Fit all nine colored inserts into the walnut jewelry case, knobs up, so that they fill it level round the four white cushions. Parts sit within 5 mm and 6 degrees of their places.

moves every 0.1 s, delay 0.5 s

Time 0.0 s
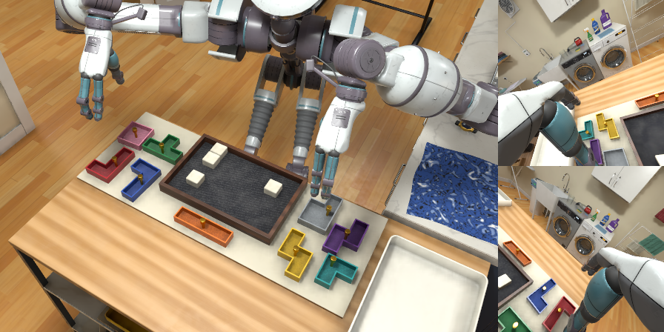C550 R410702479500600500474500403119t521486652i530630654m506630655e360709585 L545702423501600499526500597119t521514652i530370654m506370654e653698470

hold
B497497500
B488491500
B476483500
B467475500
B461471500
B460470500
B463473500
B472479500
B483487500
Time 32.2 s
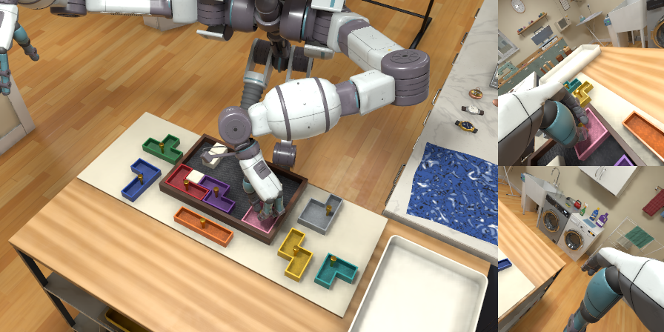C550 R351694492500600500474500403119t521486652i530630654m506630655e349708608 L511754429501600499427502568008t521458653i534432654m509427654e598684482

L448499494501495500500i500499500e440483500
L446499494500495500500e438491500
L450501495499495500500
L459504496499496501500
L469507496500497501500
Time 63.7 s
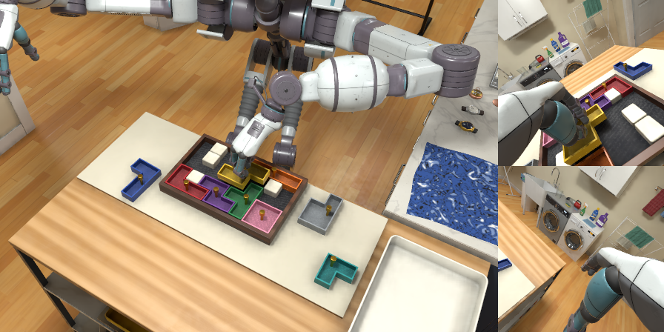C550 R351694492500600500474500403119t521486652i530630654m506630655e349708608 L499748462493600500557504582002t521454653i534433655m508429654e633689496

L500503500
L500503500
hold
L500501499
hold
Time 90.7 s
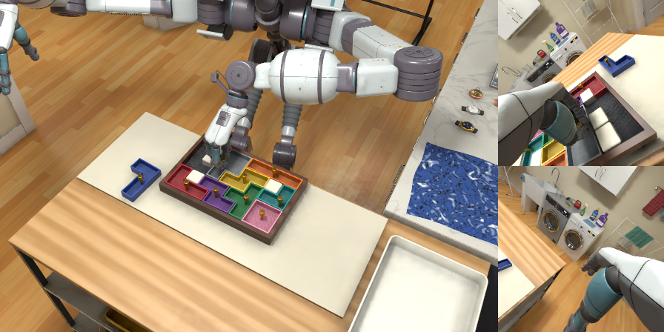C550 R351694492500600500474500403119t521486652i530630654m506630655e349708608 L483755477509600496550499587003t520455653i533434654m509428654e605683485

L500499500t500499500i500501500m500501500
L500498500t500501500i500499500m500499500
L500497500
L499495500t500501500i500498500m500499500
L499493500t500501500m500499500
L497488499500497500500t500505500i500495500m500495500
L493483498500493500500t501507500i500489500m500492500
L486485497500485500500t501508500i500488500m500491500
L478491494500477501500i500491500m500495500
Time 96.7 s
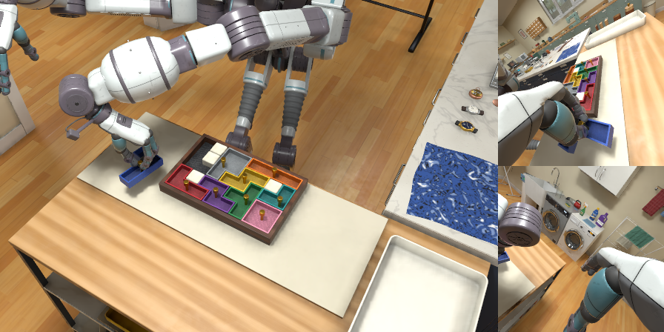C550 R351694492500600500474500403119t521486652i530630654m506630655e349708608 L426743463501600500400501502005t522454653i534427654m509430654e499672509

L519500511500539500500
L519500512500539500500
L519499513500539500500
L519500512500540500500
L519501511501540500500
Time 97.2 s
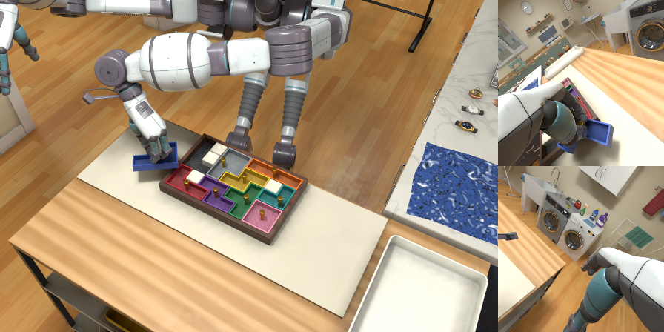C550 R351694492500600500474500403119t521486652i530630654m506630655e349708608 L436742469502600499427502569004t522453653i533427654m509430654e528674491

L520501511501539500500
L520500511501539500500e560512494
L519500511501540501500e560514497
L519501510501540501500
L520501510501539501500
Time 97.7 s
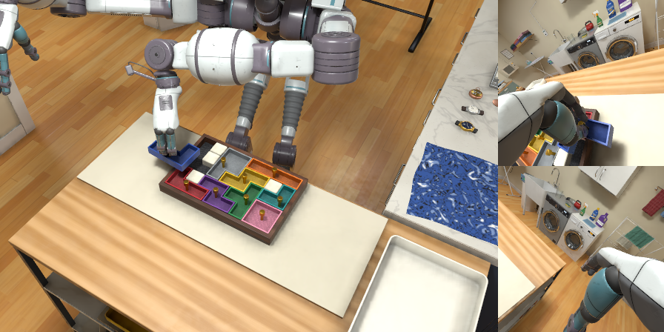C550 R351694492500600500474500403119t521486652i530630654m506630655e349708608 L446741475502600497492504600004t522453653i533427654m509430654e556672484

L519501510501538501500
L517502509501536501500e542521503
L514505507501530501500
L511508506501524501500
L506512503502515500500
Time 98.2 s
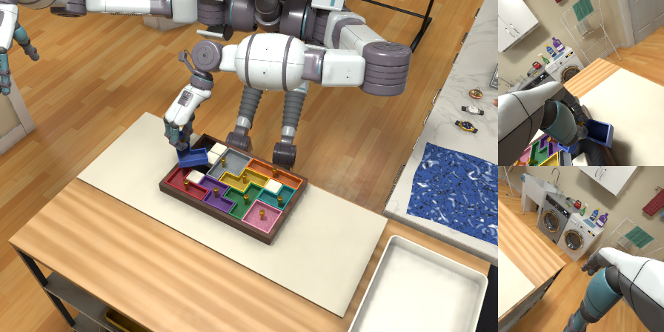C550 R351694492500600500474500403119t521486652i530630654m506630655e349708608 L456741481500600495561504579004t522453653i533427654m509430654e587679482

L503512501502507500500
L500508500
L500503500
hold
hold
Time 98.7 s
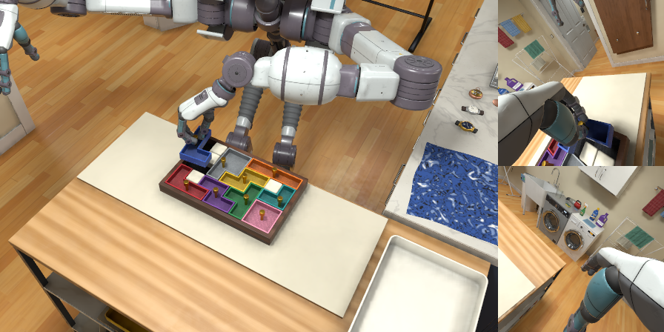C550 R351694492500600500474500403119t521486652i530630654m506630655e349708608 L465743486497600494595505530004t522453653i533427654m509430654e606690483

L500502499500501499500
L501504499499502498500
L501504499
L501503500499501499500
L500503500
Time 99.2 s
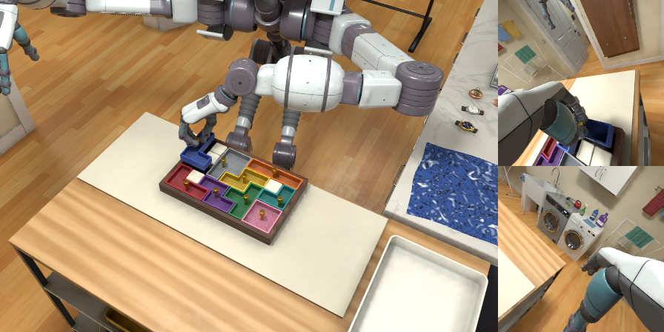C550 R351694492500600500474500403119t521486652i530630654m506630655e349708608 L465746487496600496597505524004t522453653i533427654m509430654e607693483

L500503500
L500503500
L500503500
L500504500
L500505500
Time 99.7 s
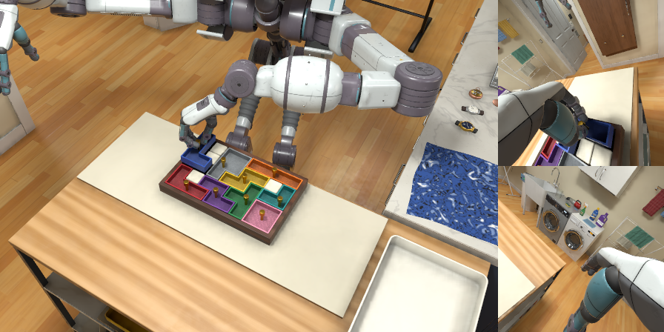C550 R351694492500600500474500403119t521486652i530630654m506630655e349708608 L466748486498600495598503522004t522453653i533427654m509430654e607694482

L500505500
L500505500
L500506500
L500506500
L500506500e499500500
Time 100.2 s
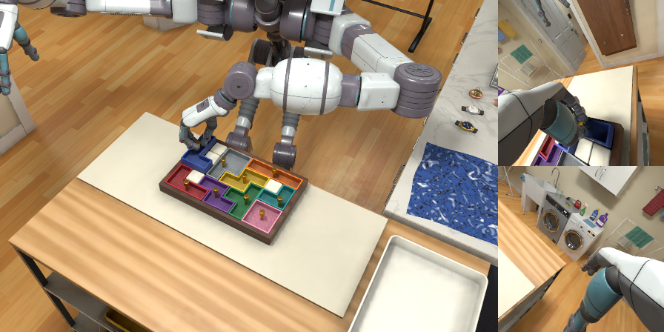C550 R351694492500600500474500403119t521486652i530630654m506630655e349708608 L466750486498600495598503521004t522453653i533427654m509430654e607695482

L500506501e499500500
L500505501e501500500
L500505500
L500504500
hold
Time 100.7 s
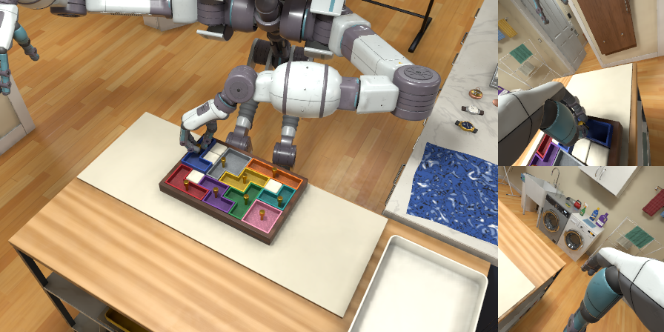C550 R351694492500600500474500403119t521486652i530630654m506630655e349708608 L466753486498600495598503522004t522453653i533427654m509430654e607696482

hold
L500498500
L500495500
L500491500
L500488500i499504499m500502500
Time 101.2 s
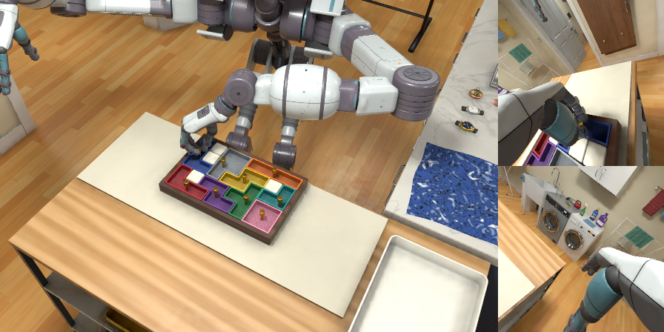C550 R351694492500600500474500403119t521486652i530630654m506630655e349708608 L466755486498600495598503522004t522453653i533428654m509430654e606697482

L500486500
L500486500
L500488500498499499500
L499490500497499498500
L499494501497500497500
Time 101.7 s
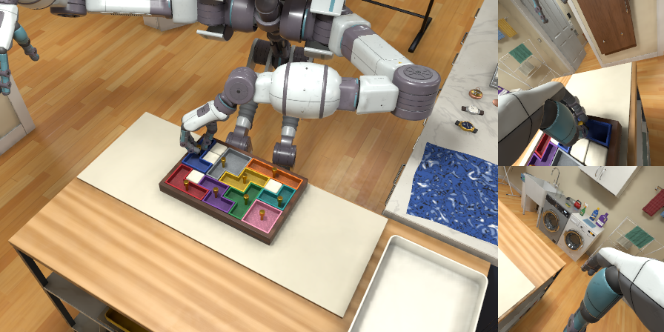C550 R351694492500600500474500403119t521486652i530630654m506630655e349708608 L466753486498600495598503522004t522453653i533428654m509430654e606696482

L499497501497500497500
hold
hold
hold
L501501500500500502500
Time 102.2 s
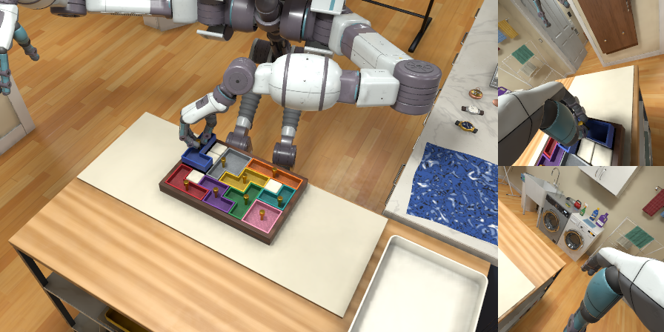C550 R351694492500600500474500403119t521486652i530630654m506630655e349708608 L466747486500600492597502522004t522453653i533428654m509430654e606692482

L501503500500500504500
L501504500501500505500
L501503500
L500503500
L500503500
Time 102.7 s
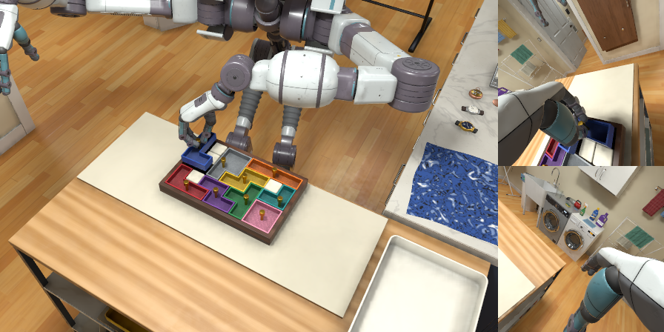C550 R351694492500600500474500403119t521486652i530630654m506630655e349708608 L466746486502599490597500522004t522453653i533428654m509430654e604690482

L500503500
L500503500
L500504500e501499500
L500505500e499500500
L500505500e501500500
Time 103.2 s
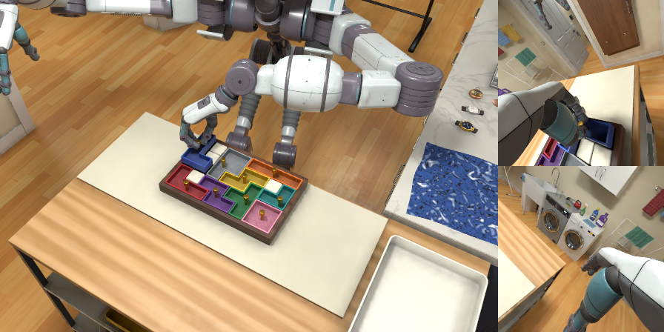C550 R351694492500600500474500403119t521486652i530630654m506630655e349708608 L466748486497600491597505522004t522453653i533428654m509430654e607694483

L500506500
L500505500
L500506500
L500505500
L500505500
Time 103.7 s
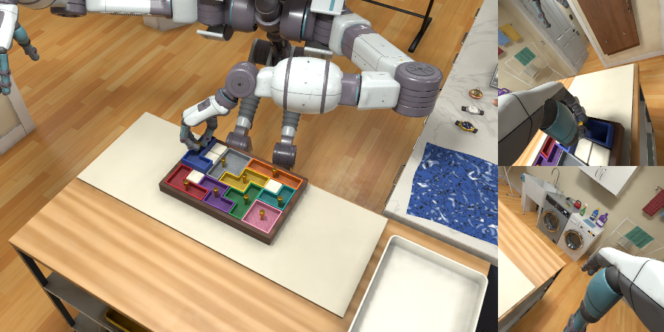C550 R351694492500600500474500403119t521486652i530630654m506630655e349708608 L466751487497600491597505522004t522453653i533428654m509430654e607694482

L500506500
L500506500
L500504500
hold
hold
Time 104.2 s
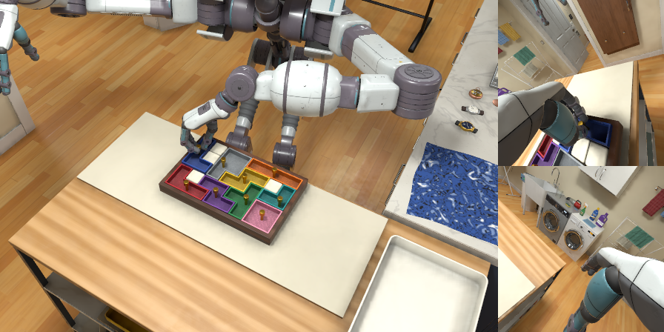C550 R351694492500600500474500403119t521486652i530630654m506630655e349708608 L466754486497600491597505522004t522453653i533428654m509430654e607695482

L500497500
L500493500
L500488500
L500485500
L500483500499500499500
L499484501498500498500
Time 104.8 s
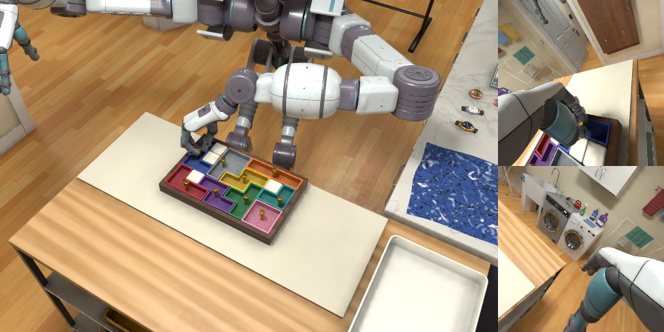C550 R351694492500600500474500403119t521486652i530630654m506630655e349708608 L466755486497600491597505522004t522453653i533428654m509430654e607697482

L499490501496500497500
L499496501496500497500t500495499i500504499m499503498
Le496492501
L499499500499500499500
hold
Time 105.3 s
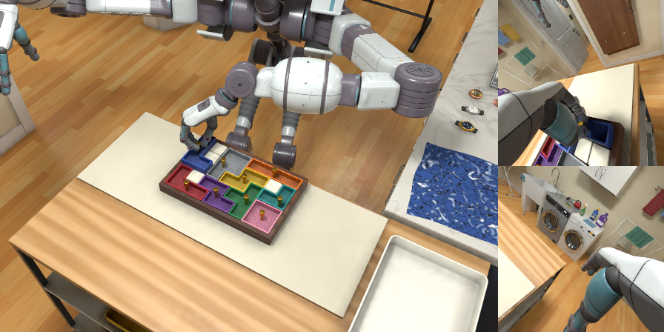C550 R351694492500600500474500403119t521486652i530630654m506630655e349708608 L466749486498600491597505522004t522453653i533428654m509430654e607694482

L500499500
L501500500500499501500
L501502499503498502500
L501504499505497503500
L501504499
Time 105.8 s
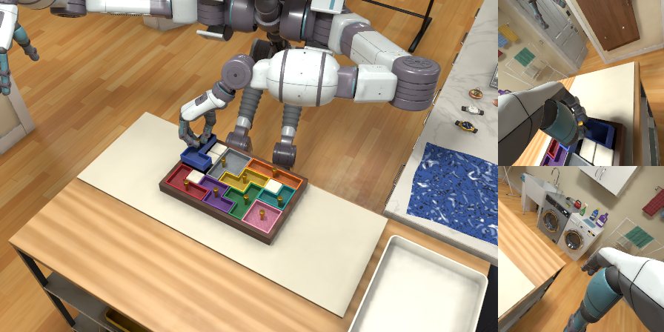C550 R351694492500600500474500403119t521486652i530630654m506630655e349708608 L466747487501599486597502522003t521453653i534428654m508431653e604689483

L500503500501499501500
hold
L500502500
L500503500
L500504500i499504499m501501500
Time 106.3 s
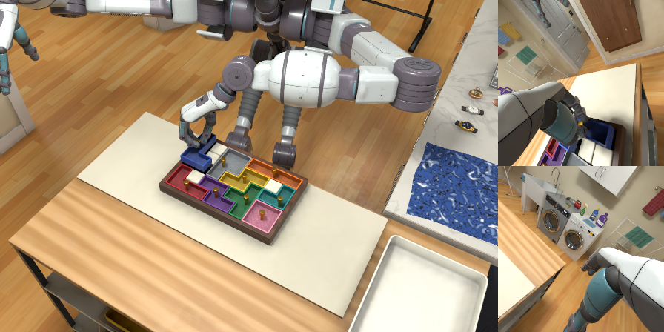C550 R351694492500600500474500403119t521486652i530630654m506630655e349708608 L466747486499599489597503525003t521453653i534428654m508431653e606691483

L500505500
L500505500
L500505500
L500506501
L500506500
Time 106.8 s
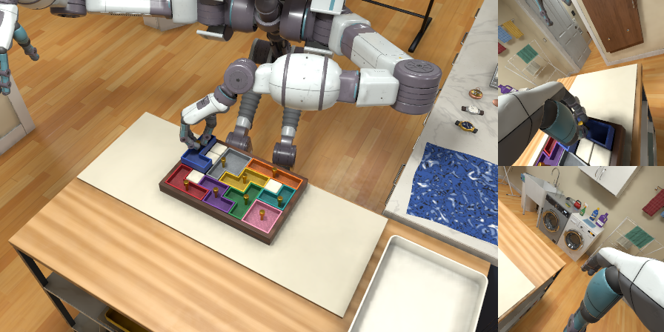C550 R351694492500600500474500403119t521486652i530630654m506630655e349708608 L466749486499600490597504526003t521453653i534428654m508431653e606692483

L500506500
L500505500
L500506500
L500506500
L501505500
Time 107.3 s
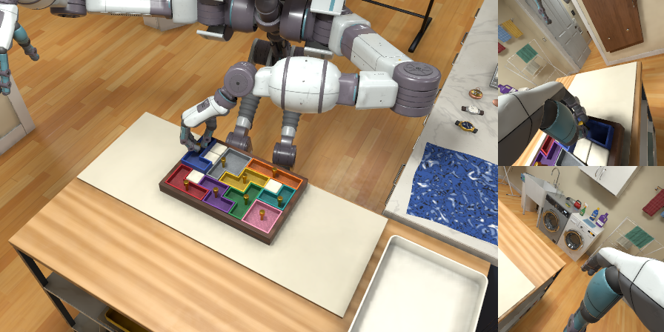C550 R351694492500600500474500403119t521486652i530630654m506630655e349708608 L466752486499600490597504526004t521453653i534428655m509431654e606694482

L501503500
hold
hold
L500500500
hold
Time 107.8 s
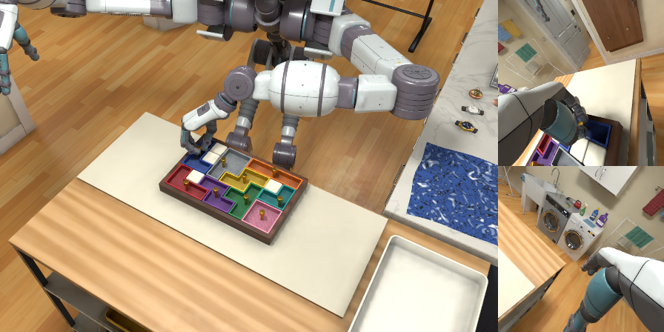C550 R351694492500600500474500403119t521486652i530630654m506630655e349708608 L466755486499600490597504526004t521453653i534428655m509431654e606696482

Lt501494498i499505498
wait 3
L500497500
L500494500
L500490500
L500488500
L500487500
L500486500
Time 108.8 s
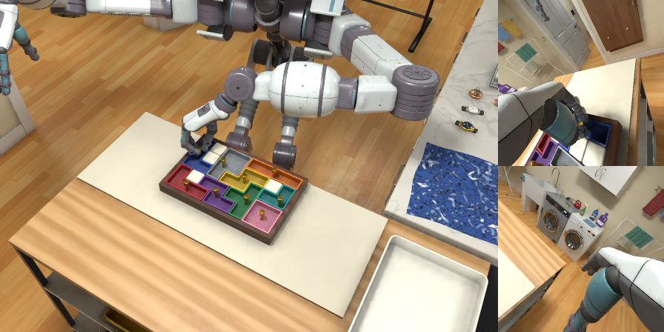C550 R351694492500600500474500403119t521486652i530630654m506630655e349708608 L466755486498600490597504526003t522453653i534428654m509431654e606696482

L499488500499499499500
L499490501497499498500
L499494501496499498500
L499497501496499498500
hold
